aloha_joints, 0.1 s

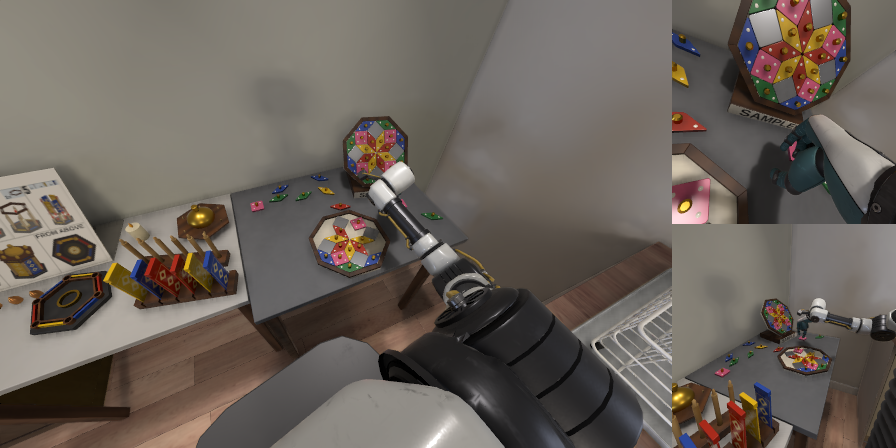R joints 13 40 91 12 -75 50, 477 -542 852, 2 -1 -100, 66 -75 2, 18, tips 15 24 124, 15 70 126, 6 44 74, -10 41 66, -21 39 59. Torso joints 337. Base. Camera 77 -49 1433, 53 -37 -76, -55 -84 2
[0.222, 0.706, 1.582, 0.204, -1.310, 0.872, 0.18, 0.015, 0.024, 0.124, 0.015, 0.070, 0.126, 0.006, 0.044, 0.074, -0.010, 0.041, 0.066, -0.021, 0.039, 0.059, 0.337, 0.000, 0.000, 0.000]

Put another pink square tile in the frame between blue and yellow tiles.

[0.317, 0.716, 1.389, 0.159, -1.276, 0.929, 0.19, 0.015, 0.024, 0.124, 0.015, 0.070, 0.126, 0.006, 0.044, 0.074, -0.010, 0.040, 0.066, -0.021, 0.039, 0.058, 0.337, 0.000, 0.000, 0.000]
